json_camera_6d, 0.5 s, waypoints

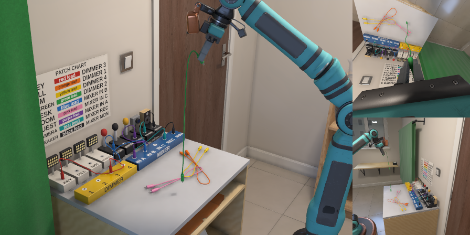R 86 -205 1410, -42 82 40, -6 41 -91, 11. Camera 949, 2 -91 -41
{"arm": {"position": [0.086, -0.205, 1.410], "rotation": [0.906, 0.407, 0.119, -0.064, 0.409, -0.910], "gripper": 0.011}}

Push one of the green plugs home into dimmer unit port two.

{"arm": {"position": [0.061, -0.145, 1.431], "rotation": [0.864, 0.503, -0.011, -0.243, 0.399, -0.884], "gripper": 0.000}}
